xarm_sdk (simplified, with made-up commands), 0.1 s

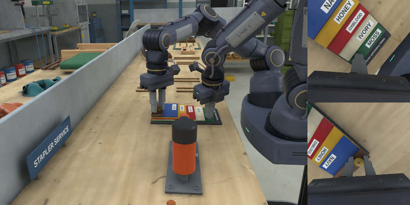R 499 144 52, 0 0 -100, 67 74 0, 25. L 326 139 27, 1 -26 -97, -82 -56 14, 0. Base. Camera 416 1030 388, 10 -94 -34, -99 -10 -2
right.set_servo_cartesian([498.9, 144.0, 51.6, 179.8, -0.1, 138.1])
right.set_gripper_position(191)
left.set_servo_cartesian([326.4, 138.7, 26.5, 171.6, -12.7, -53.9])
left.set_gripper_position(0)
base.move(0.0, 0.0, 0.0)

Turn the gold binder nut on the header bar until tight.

right.set_servo_cartesian([499.0, 143.8, 51.7, 179.9, 0.0, 106.5])
right.set_gripper_position(102)
left.set_servo_cartesian([326.5, 138.4, 21.0, 171.5, -12.7, -53.9])
left.set_gripper_position(2)
base.move(0.0, 0.2, 0.0)
